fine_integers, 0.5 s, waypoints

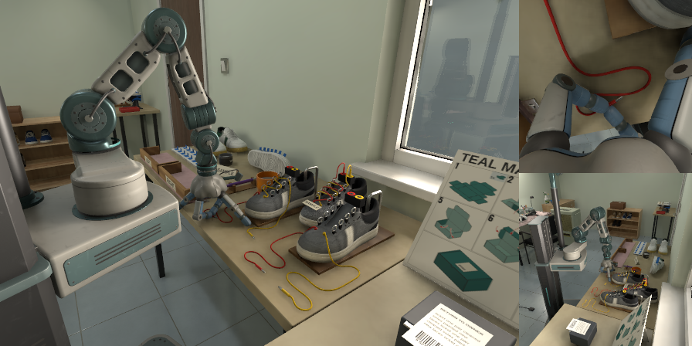R 358 16 -14, 1 -2 -100, -99 -16 0, 0, tips 0 -7 127, 130 0 132, 0 10 127, -129 0 133. Base. Camera -229 -583 456, 77 54 -35, 58 -82 0
35759,1583,-1448,23840,-20268,287,0,0,-730,12678,12989,0,13198,0,951,12670,-12891,0,13306,0,0,0

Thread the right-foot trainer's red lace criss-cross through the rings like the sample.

35737,1764,-689,23949,-20392,26,10,0,-630,12578,12187,0,14001,0,651,12470,-12182,0,14016,-2,0,-4
